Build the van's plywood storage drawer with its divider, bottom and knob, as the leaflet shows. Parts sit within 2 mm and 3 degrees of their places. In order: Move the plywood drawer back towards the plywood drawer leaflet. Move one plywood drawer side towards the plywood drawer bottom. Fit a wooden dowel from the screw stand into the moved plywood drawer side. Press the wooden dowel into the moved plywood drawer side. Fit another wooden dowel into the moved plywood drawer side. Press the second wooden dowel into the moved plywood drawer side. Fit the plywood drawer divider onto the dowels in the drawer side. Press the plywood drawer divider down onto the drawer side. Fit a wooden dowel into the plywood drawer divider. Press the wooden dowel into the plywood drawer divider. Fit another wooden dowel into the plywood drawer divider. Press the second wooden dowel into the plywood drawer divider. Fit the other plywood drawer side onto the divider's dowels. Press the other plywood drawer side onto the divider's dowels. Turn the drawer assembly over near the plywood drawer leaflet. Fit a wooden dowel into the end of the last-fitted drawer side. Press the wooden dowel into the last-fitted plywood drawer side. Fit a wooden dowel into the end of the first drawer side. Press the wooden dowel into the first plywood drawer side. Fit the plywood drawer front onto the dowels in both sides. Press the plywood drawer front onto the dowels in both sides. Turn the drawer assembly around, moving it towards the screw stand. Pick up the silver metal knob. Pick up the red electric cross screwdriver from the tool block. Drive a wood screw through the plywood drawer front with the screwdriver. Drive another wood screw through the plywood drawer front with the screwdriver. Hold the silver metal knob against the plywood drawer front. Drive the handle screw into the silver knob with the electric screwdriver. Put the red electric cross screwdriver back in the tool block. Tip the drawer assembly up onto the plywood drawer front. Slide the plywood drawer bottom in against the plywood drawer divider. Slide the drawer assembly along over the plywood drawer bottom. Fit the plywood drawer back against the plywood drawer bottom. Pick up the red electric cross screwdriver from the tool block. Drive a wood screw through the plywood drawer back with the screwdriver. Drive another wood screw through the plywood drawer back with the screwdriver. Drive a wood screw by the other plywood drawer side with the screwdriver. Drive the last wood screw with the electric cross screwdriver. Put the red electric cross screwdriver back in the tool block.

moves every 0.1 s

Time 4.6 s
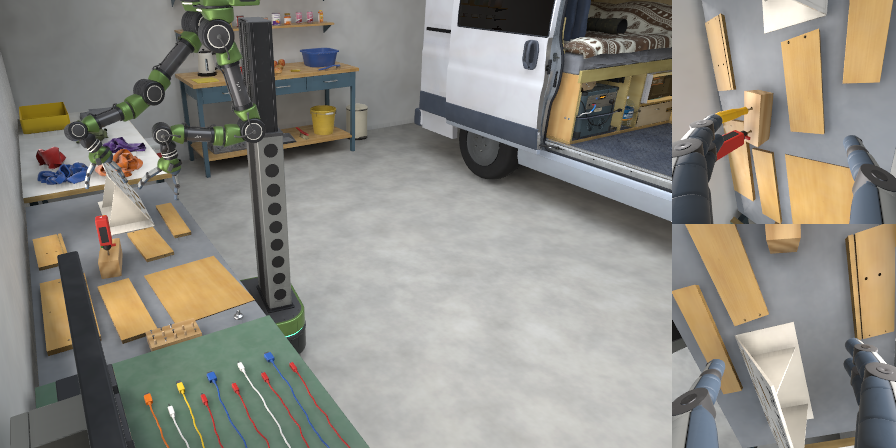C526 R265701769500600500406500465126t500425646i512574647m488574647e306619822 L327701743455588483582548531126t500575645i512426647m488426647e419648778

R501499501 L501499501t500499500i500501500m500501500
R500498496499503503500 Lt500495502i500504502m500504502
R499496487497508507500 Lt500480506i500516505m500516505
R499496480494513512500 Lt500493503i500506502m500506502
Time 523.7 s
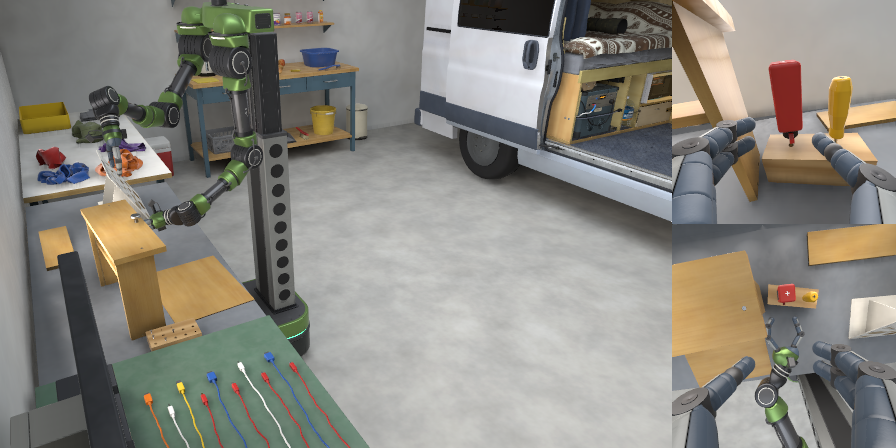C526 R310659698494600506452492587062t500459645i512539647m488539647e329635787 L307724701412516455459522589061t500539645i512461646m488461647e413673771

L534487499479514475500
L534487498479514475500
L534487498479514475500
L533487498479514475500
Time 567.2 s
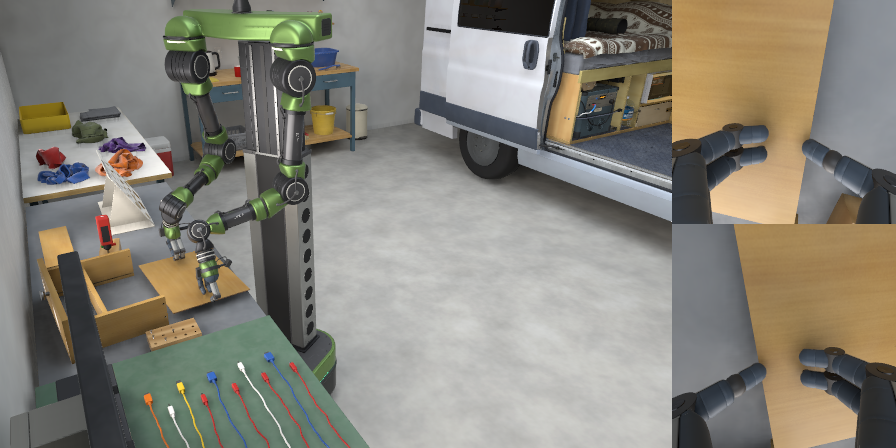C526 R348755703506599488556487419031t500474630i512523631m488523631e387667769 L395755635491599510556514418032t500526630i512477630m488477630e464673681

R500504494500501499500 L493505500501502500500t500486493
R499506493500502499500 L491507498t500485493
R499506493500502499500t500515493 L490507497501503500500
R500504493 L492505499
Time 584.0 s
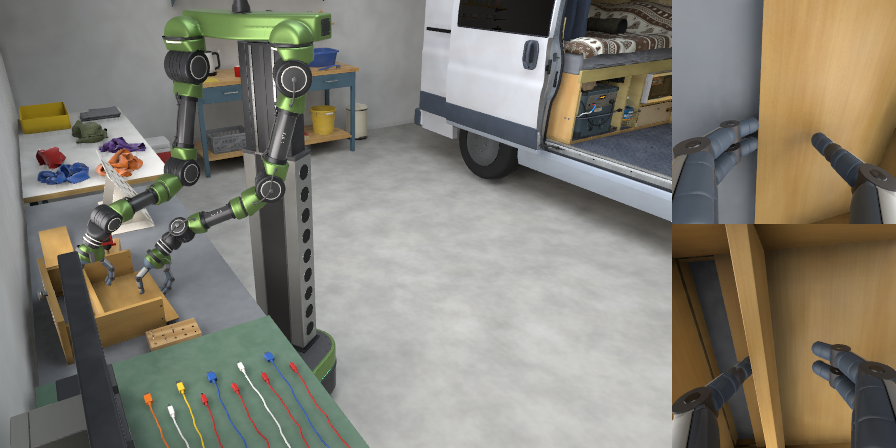C526 R299741636498600499582502557058t500463646i512538646m488538646e361671719 L341755647477596484421472446058t500539645i512464646m488464646e446670680

L479498486m500499500
Rt500507499 L482498487i500499501
Rt500506499 L485498489
Rt500505499 L490498492
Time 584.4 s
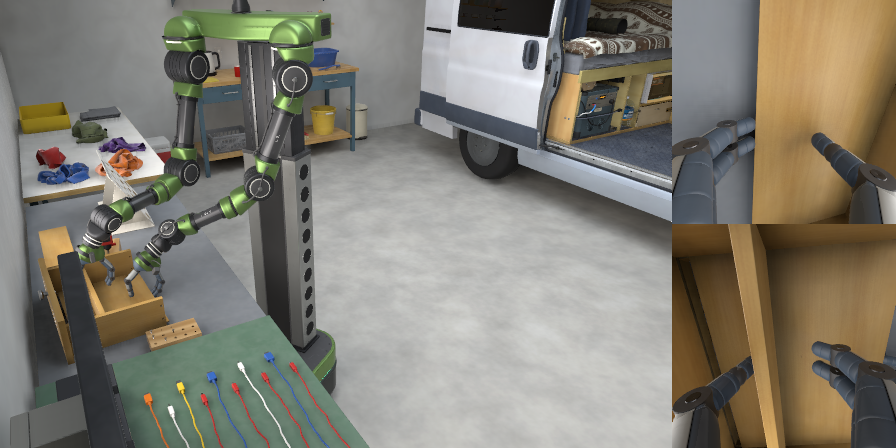C526 R299742636498600499582502557057t500464645i512538646m488538646e361671719 L334755643477596484421472446060t500539645i512461647m488462646e437667678

Rt500504499 L493499495m500501500
L495499496
Rt500503499 L495499496
Rt500502500 L495499496i500502500
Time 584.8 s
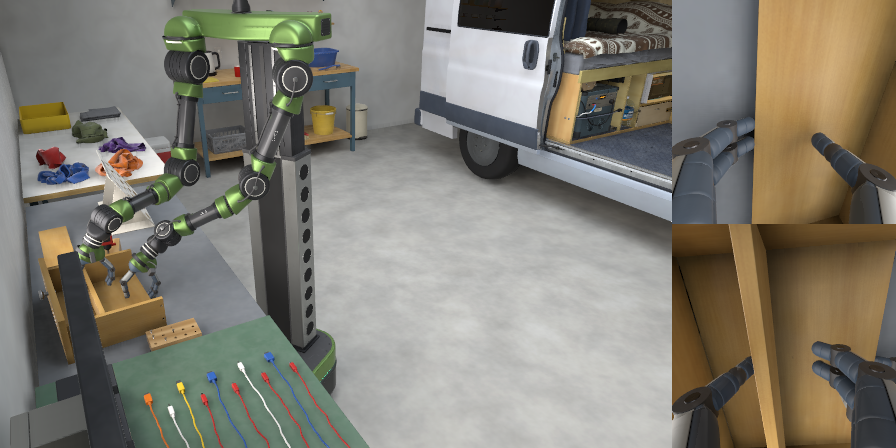C526 R299742637498600499582502557057t500464645i512538646m488538646e361671719 L332755641477596484421472446061t500539645i512461647m488461646e433666676

L495498496
Rt500501500 L496499497m500502501
L496499497m500503501
Rt500501500 Li500503499
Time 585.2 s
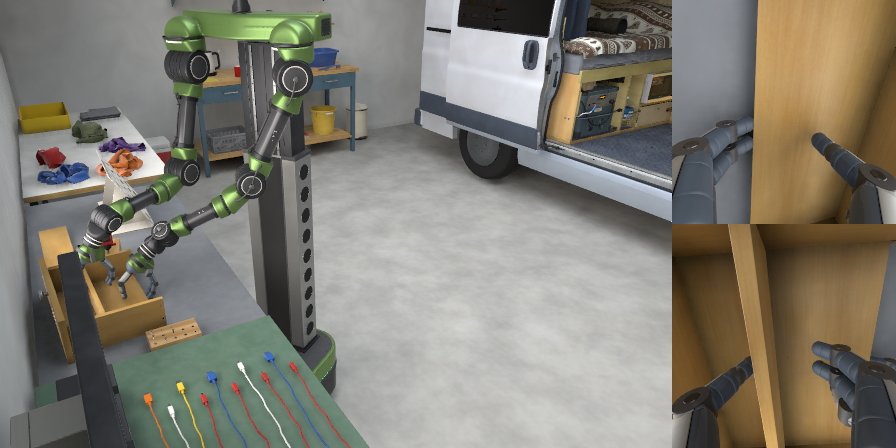C526 R300742637498600499582502557058t500463645i512538646m488538646e361671719 L330755640477596484421472446062t500539645i512460647m488459647e431665675

Rt500501500 Lm500505500
Rt500501500 Li500506499m500506499
L499498499i500506500m500507499
Rt500501500 Li500506500m500508499
Li500507500
Lm500509499
Li500508500
Rt500501500 Lm500509499
Lm500510499
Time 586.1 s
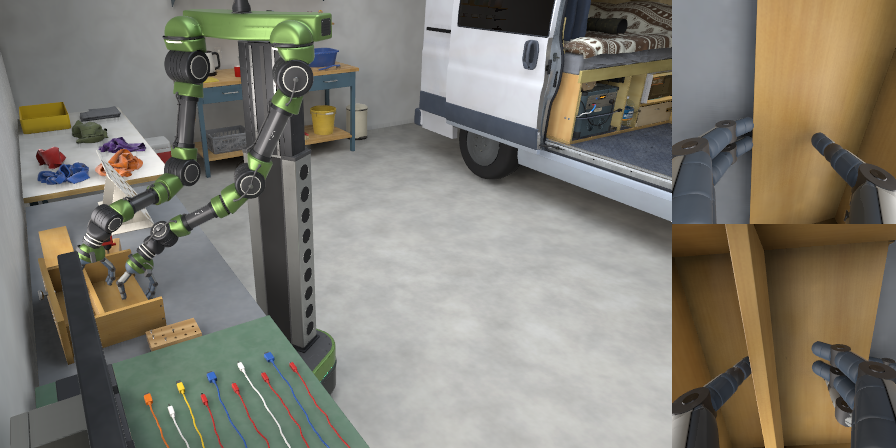C526 R300742637498600499582502557060t500461645i512538646m488538646e361671719 L330755639477596484421472446062t500539645i512460647m488460647e430664675

R501500500 L500498500i500508499
R498499498 L504497503i500508499m500510499
R496497497 L508495506i500508499m500510499
R496486497 L509486507
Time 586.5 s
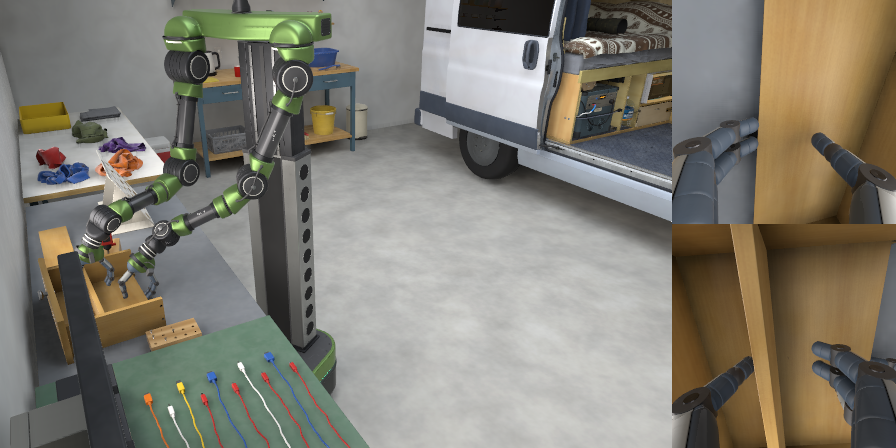C526 R299741636498600500582502557059t500462645i512538646m488538646e361671718 L331754640477596484421472446056t500539645i512466646m488466646e432665676

R498474498t500499500 L509476507i500504500
R500469500t500499500 L509474506i500498500m500499500
R501472501 L508478505i500495501m500494501
R501481501 L505486503i500494501m500493501
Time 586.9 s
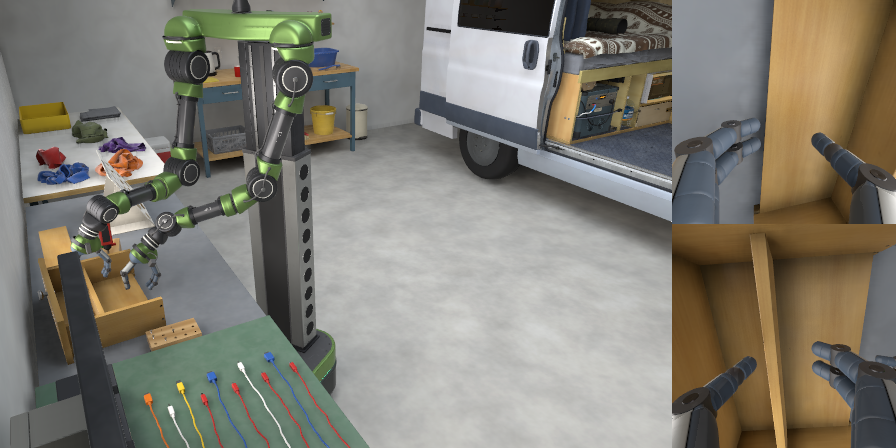C526 R298732636498600499582502557060t500461645i512538646m488538646e361671719 L334746642477596484421471446056t500539645i512465646m488466646e440669678

hold
R500496500 Li500498500
L501499500
Lm500499500
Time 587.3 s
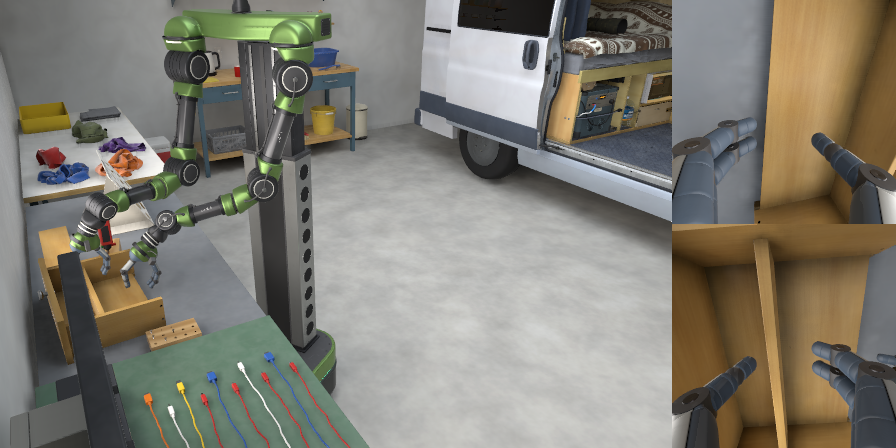C526 R298730636498600499582502557060t500461645i512538646m488538646e361671719 L334745642477596484421472446059t500539645i512462647m488463647e441669678

hold
hold
hold
R501486500t500504500i500496500m500496500 L512499506t500496500i500504500m500504500
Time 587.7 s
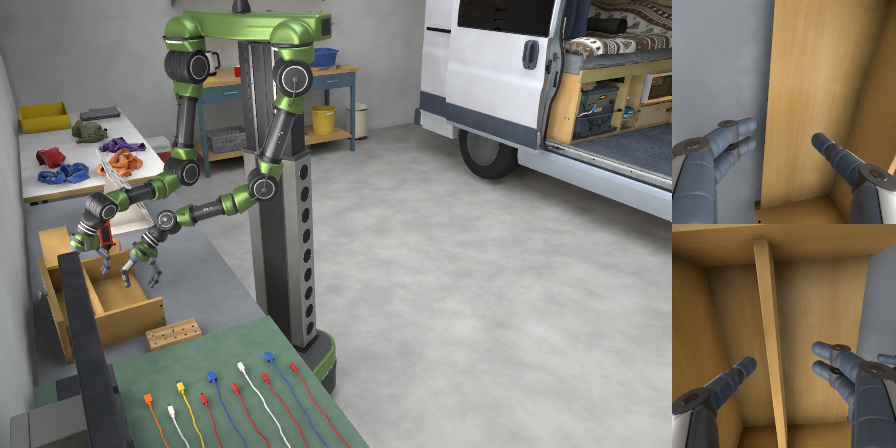C526 R298730636498600499582502557060t500461645i512538646m488538646e361671719 L334745642477596484421472446059t500539645i512462647m488462647e441669678

R501473500t500512500i500488500m500488500 L525499511t500488500i500512500m500512500
R502465500t500512498i500491499m500491499 L544500520t500488499i500509499m500509499
R502467501t500502500i500498500m500498500 L557500526t500498500i500502500m500502500
R502477501t500501500i500498500m500498500 L568500531t500499500i500501500m500501500
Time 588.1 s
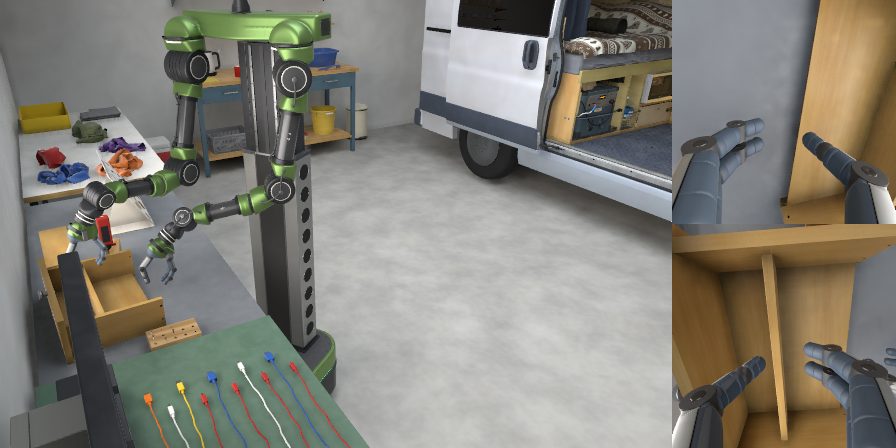C526 R298720636498600499582502557043t500470645i512530646m488530646e361671719 L349745649477596484421471446042t500530645i512470646m488470646e455672682

Rt500518495i500486497m500486497 L572499532t500483495i500515497m500515497
R501496500t500502500i500497500m500497500 L570500530t500498500i500503500m500503500
Rt500510498i500491499m500491499 L563500527t500489497i500510498m500510498
Rt500493503i500504502m500504502 L549500521t500507503i500496502m500496502
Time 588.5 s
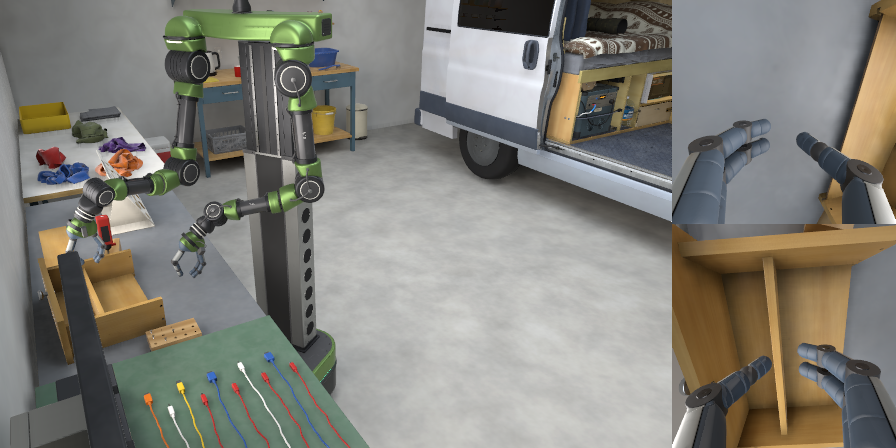C526 R298718636498600499582502557025t500479643i512522645m488522645e361671718 L373745660476596483421471446024t500520643i512479645m488479645e480673685

Rt500495502i500503501m500503501 L534500516i500497501m500496501
L519500509i500495501m500495501
L509500505
hold
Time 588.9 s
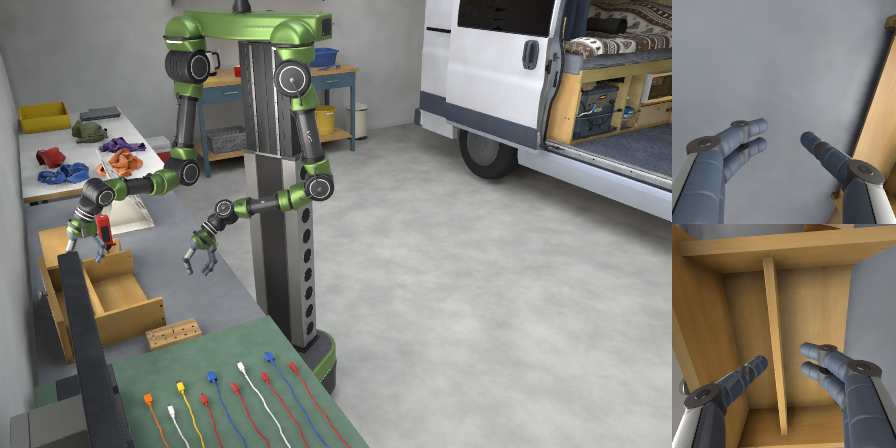C526 R298718636498600499582502557035t500474646i512526646m488526646e361671718 L379745663476596484421471446035t500527646i512474647m488474646e489672685

hold
hold
B500497498
B501488491
B501476482
